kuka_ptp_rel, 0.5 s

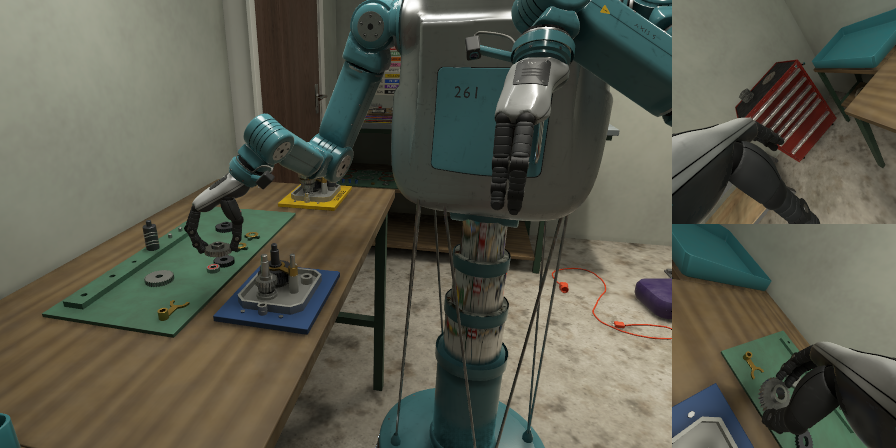R joints 0 22 7 118 -11 -97 59, 375 -438 119, 1 -2 -100, 43 -90 2, 42, tips 15 18 124, 24 75 125, 6 75 125. L joints 63 18 -54 115 32 -111 63, 468 66 316, 0 0 -100, -100 0 0, 96, tips 15 12 123, 21 -106 124, 4 -106 125. Torso joints 419. Base. Camera 1014 95 471, -85 -38 -37, -40 91 -2

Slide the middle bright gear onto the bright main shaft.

R: PTP_REL {A1 0.46, A2 -7.49, A3 -11.33, A4 5.27, A5 -13.19, A6 -10.33, A7 7.77}
R: GRIP(27.2)
